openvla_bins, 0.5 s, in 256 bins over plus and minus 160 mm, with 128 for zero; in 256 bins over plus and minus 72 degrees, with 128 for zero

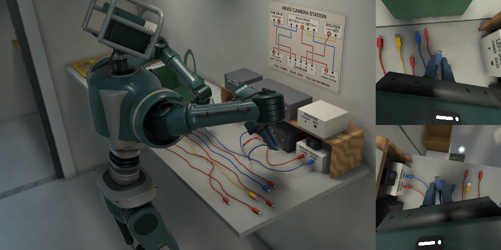R 301 68 1465, 53 85 6, -59 42 -69, 15. L 56 -35 1897, -3 46 89, 98 -15 11, 15. Base. Camera 933, -9 -88 -46

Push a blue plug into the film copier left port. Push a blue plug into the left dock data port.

71 72 195 125 98 112 0 119 103 106 131 159 145 0 128 128 128
